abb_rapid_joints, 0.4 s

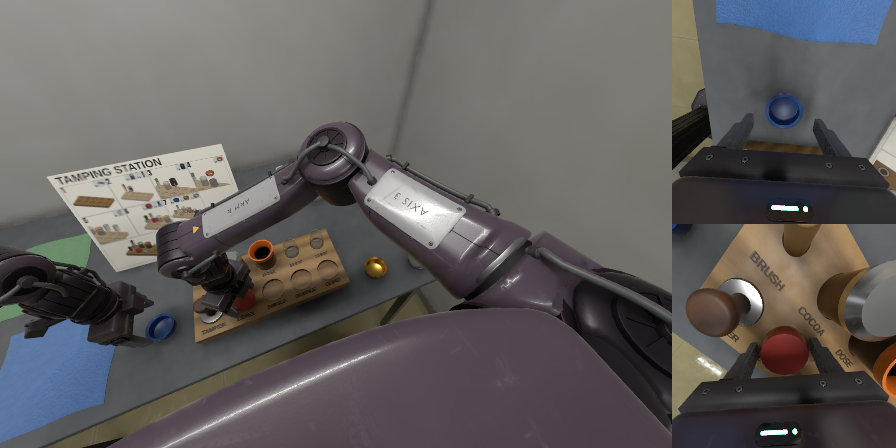R joints 90 -17 -116 73 -65 8 129, 389 146 48, 0 0 -100, 80 -60 0, 73. L joints 103 72 -124 110 -69 -4 -141, 400 361 77, 0 1 -100, 100 5 0, 86. Torso joints 774. Base. Camera 124 -22 655, 54 -21 -81, -36 -93 0
T_ROB_R: MoveAbsJ [90.4,-17.5,-115.5,73.2,-65.2,7.6,129.3], vmax, fine, tool0;
T_ROB_R: g_MoveTo 73.2;
T_ROB_L: MoveAbsJ [103.5,72.1,-124.4,110.2,-68.7,-3.9,-140.6], vmax, fine, tool0;
T_ROB_L: g_MoveTo 86.0;
Set_torso [774.3];
Set_base [0.0,0.0,0.0];

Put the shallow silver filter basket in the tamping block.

T_ROB_R: MoveAbsJ [90.8,-17.2,-115.2,73.5,-65.5,7.7,129.3], vmax, fine, tool0;
